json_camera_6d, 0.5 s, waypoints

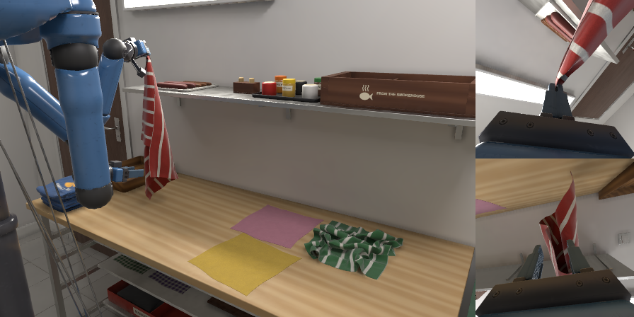R -403 52 1527, 61 -3 79, -78 -17 60, 48. L -354 -408 1483, 23 -23 95, -91 28 29, 2. Base. Camera 724, -2 -95 -30
{"right": {"position": [-0.403, 0.052, 1.527], "rotation": [-0.114, 0.985, 0.127, -0.780, -0.168, 0.602], "gripper": 0.048}, "left": {"position": [-0.354, -0.408, 1.483], "rotation": [0.333, 0.932, 0.143, -0.914, 0.281, 0.292], "gripper": 0.002}, "base": [0.000, 0.000, 0.000]}

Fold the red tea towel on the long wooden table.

{"right": {"position": [-0.362, 0.052, 1.557], "rotation": [-0.113, 0.985, 0.129, -0.780, -0.169, 0.602], "gripper": 0.041}, "left": {"position": [-0.354, -0.408, 1.484], "rotation": [0.333, 0.932, 0.144, -0.914, 0.282, 0.291], "gripper": 0.001}, "base": [0.000, 0.000, 0.000]}
